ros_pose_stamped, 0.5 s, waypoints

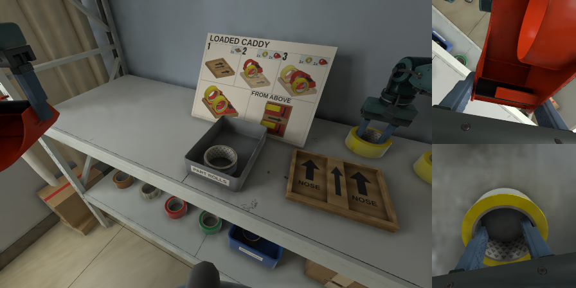R 567 -504 35, 0 1 -100, 50 87 1, 49. L 402 301 251, -8 0 -100, -1 100 0, 75. Base. Head -3 40. Camera 114 -4 414, 76 -4 -64, -5 -100 0
right_pose: {position: {x: 0.5671, y: -0.5043, z: 0.0350}, orientation: {x: -0.257, y: -0.966, z: -0.003, w: 0.000}}
right_gripper: {position: 0.0489}
left_pose: {position: {x: 0.4017, y: 0.3006, z: 0.2509}, orientation: {x: 0.003, y: -0.999, z: 0.000, w: 0.042}}
left_gripper: {position: 0.0754}
base: {forward: 0.0000, left: 0.0000, turn_left: 0.000}
head: {pan: -0.051, tilt: 0.700}

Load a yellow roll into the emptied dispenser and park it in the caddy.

right_pose: {position: {x: 0.5675, y: -0.5045, z: 0.0401}, orientation: {x: -0.257, y: -0.966, z: -0.002, w: 0.001}}
right_gripper: {position: 0.0617}
left_pose: {position: {x: 0.4015, y: 0.3007, z: 0.2515}, orientation: {x: 0.003, y: -0.999, z: -0.001, w: 0.042}}
left_gripper: {position: 0.0600}
head: {pan: -0.049, tilt: 0.699}
